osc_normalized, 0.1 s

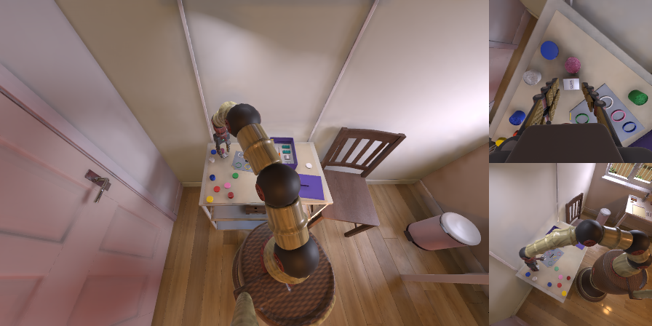R 745 23 63, 0 0 -100, 25 -97 0, 51. Base. Camera 47 164 950, 52 -22 -83, -38 -92 0

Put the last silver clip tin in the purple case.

[0.001, -0.011, -0.005, 0.000, 0.000, 0.000, 0.23, 0.000, 0.000, 0.000]
